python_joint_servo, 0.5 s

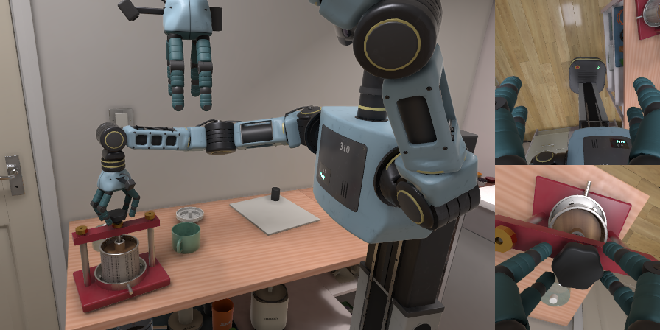R joints 74 28 -60 52 65 -97 -16, 617 -275 1028, 0 0 -100, 83 56 0, 51, tips 18 -34 131, 19 34 131, -19 34 131, -19 -34 131. L joints 154 10 -134 57 -27 109 -58, 456 123 1414, 0 0 -100, 0 -100 0, 112, tips 19 66 131, 19 -66 131, -19 -66 131, -19 66 131. Torso joints 790. Base. Camera 505 669 1490, -25 -91 -32, -97 24 5
right.servo_j([1.287, 0.491, -1.047, 0.900, 1.133, -1.699, -0.288])
right.gripper.move(0.051)
right.move_thumb(0.018, -0.034, 0.131)
right.move_index(0.019, 0.034, 0.131)
right.move_middle(-0.019, 0.034, 0.131)
right.move_ring(-0.019, -0.034, 0.131)
left.servo_j([2.683, 0.170, -2.331, 0.992, -0.467, 1.896, -1.007])
left.gripper.move(0.112)
left.move_thumb(0.019, 0.066, 0.131)
left.move_index(0.019, -0.066, 0.131)
left.move_middle(-0.019, -0.066, 0.131)
left.move_ring(-0.019, 0.066, 0.131)
torso.move(0.790)
base.move(0.000, 0.000, 0.000)

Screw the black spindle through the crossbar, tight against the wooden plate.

right.servo_j([1.320, 0.510, -1.131, 0.906, 1.201, -1.671, -1.208])
right.gripper.move(0.052)
right.move_middle(-0.019, 0.033, 0.132)
